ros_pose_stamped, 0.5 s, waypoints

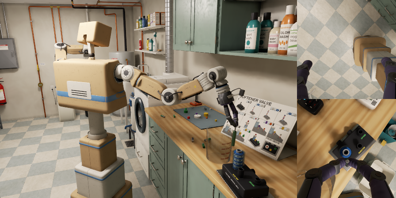R -51 -879 268, -8 -40 -91, -98 20 0, 1, tips 0 -9 146, 0 9 147. L 365 366 276, 0 0 -100, 0 -100 0, 126, tips 0 75 146, 0 -74 147. Base. Camera -1058 -994 642, 85 47 -26, 48 -88 -2
right_pose: {position: {x: -0.0505, y: -0.8791, z: 0.2682}, orientation: {x: 0.619, y: -0.756, z: 0.133, w: 0.164}}
right_gripper: {position: 0.0008}
right_thumb: {thumb_x: 0.0000, thumb_y: -0.0085, thumb_z: 0.1459}
right_index: {index_x: 0.0000, index_y: 0.0089, index_z: 0.1466}
left_pose: {position: {x: 0.3649, y: 0.3661, z: 0.2763}, orientation: {x: -1.000, y: 0.000, z: 0.001, w: 0.000}}
left_gripper: {position: 0.1261}
left_thumb: {thumb_x: 0.0000, thumb_y: 0.0746, thumb_z: 0.1460}
left_index: {index_x: 0.0000, index_y: -0.0740, index_z: 0.1466}
base: {forward: 0.0000, left: 0.0000, turn_left: 0.000}

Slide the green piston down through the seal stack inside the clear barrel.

right_pose: {position: {x: -0.0513, y: -0.8796, z: 0.2670}, orientation: {x: 0.617, y: -0.758, z: 0.131, w: 0.163}}
right_gripper: {position: 0.0000}
right_thumb: {thumb_x: 0.0000, thumb_y: -0.0003, thumb_z: 0.1422}
right_index: {index_x: 0.0000, index_y: -0.0043, index_z: 0.1410}
left_pose: {position: {x: 0.3650, y: 0.3667, z: 0.2761}, orientation: {x: -1.000, y: 0.000, z: 0.001, w: 0.000}}
base: {forward: -0.0001, left: 0.0000, turn_left: 0.000}
